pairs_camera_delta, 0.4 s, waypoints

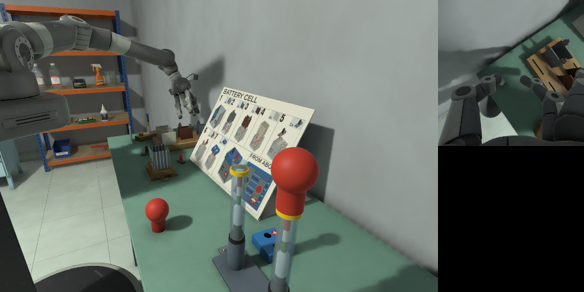R -124 -178 1258, 48 86 19, -20 32 -93, 38, tips 0 -31 176, 30 125 157, 0 29 178, -30 125 157. Base. Camera 400, 1 -93 -37

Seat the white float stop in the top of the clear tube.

position x=-5 y=+19 z=+37 rotation rx=+0.5 ry=-0.3 rz=-0.1 grip=+1 thumb thumb_x=+0 thumb_y=+0 thumb_z=+0 index index_x=+0 index_y=+0 index_z=+0 middle middle_x=+0 middle_y=+0 middle_z=+0 ring ring_x=+0 ring_y=+0 ring_z=+1 | base forward=+0 left=+0 turn_left=+0.0
